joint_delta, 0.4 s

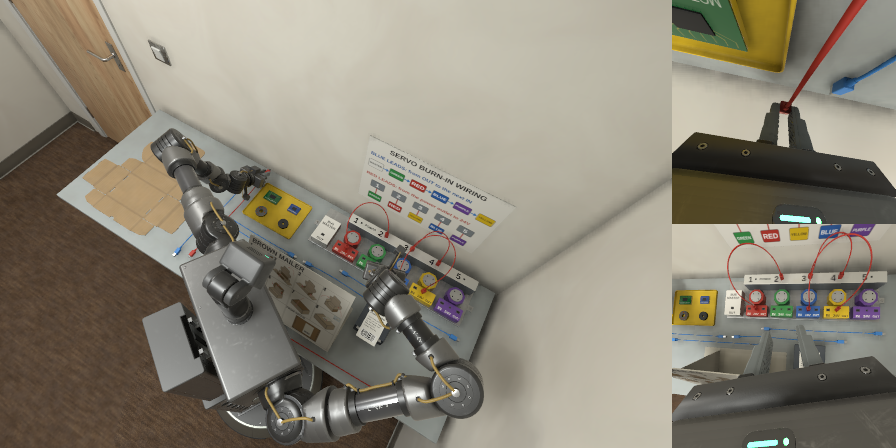R joints 119 22 -87 125 -68 -2 155, 475 -25 382, 40 40 -82, 71 -71 0, 34. L joints 62 96 -128 107 31 -32 -83, 357 689 58, 71 39 -58, -48 88 0, 14. Torso joints 759. Base. Camera 96 -287 1404, 27 39 -88, 88 -47 6

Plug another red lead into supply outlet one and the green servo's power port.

R499499499501500498500500 L538561716660202476485486 T501
